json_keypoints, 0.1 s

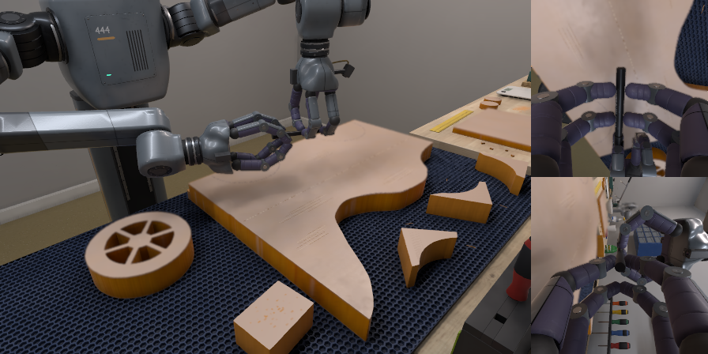R 640 131 168, 41 91 -1, 0 1 100, 8, tips 22 -12 176, 22 15 175, -22 7 175, -22 -6 175. L 653 215 159, 0 0 -100, 91 -41 0, 10, tips 22 16 155, 22 -14 155, -22 -14 155, -22 15 155. Camera 1157 -336 456, -68 55 -48, 64 77 -3
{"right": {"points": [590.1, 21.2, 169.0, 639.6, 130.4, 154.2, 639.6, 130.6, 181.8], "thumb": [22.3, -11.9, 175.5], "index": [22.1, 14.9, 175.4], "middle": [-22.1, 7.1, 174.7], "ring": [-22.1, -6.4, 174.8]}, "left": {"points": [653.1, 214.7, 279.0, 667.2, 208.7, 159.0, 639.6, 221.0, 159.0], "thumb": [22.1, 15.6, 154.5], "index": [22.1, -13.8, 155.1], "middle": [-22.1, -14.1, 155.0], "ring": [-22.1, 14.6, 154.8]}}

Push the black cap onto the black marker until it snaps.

{"right": {"points": [586.7, 13.2, 168.6, 636.2, 122.5, 157.7, 636.2, 122.6, 177.7], "thumb": [22.2, 1.6, 169.5], "index": [22.1, -5.6, 166.5], "middle": [-22.1, -11.9, 165.5], "ring": [-22.1, 13.2, 165.1]}, "left": {"points": [652.4, 212.4, 281.0, 676.8, 201.7, 161.0, 628.5, 223.1, 160.9], "thumb": [22.1, 26.8, 156.7], "index": [22.1, -26.7, 155.7], "middle": [-22.1, -27.5, 155.2], "ring": [-22.1, 27.0, 155.4]}}
